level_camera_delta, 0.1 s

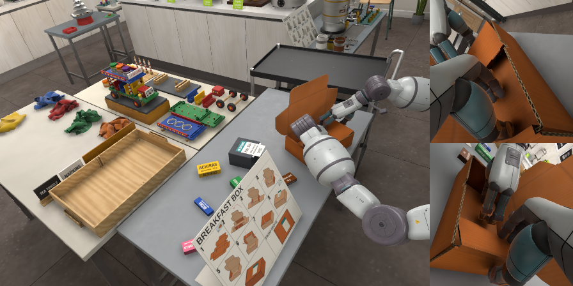R 457 892 1119, -21 94 26, -97 -16 -19, 58, tips 22 20 153, 30 99 155, 6 99 154. L 339 934 1038, -17 92 34, -84 4 -54, 48, tips 21 -24 153, 30 -92 154, 6 -93 155. Base. Camera 959, -7 64 77, 99 11 0

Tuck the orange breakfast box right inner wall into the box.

R497511506513495496494t500503500i500496499m500496500 L499522500497501502507t502502500i504491502m500500500
